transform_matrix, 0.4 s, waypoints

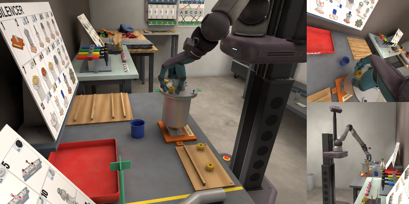R 438 236 202, 0 0 -100, 74 -67 0, 30, tips 16 26 124, 24 68 125, 8 74 127, -10 40 66, -21 39 59. Base. Camera 600 894 469, -14 -90 -42, -99 14 2
matrix: 0.673 0.740 0.004 0.438 0.740 -0.673 0.004 0.236 0.005 0.000 -1.000 0.202; gripper: 0.030; thumb: 0.016 0.026 0.124; index: 0.024 0.068 0.125; middle: 0.008 0.074 0.127; ring: -0.010 0.040 0.066; little: -0.021 0.039 0.059
base: 0.000 0.000 0.000

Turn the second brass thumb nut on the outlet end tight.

matrix: 0.675 0.738 0.000 0.472 0.738 -0.675 0.005 0.225 0.003 -0.003 -1.000 0.202; gripper: 0.027; thumb: 0.016 0.025 0.124; middle: 0.006 0.068 0.125; little: -0.022 0.039 0.059
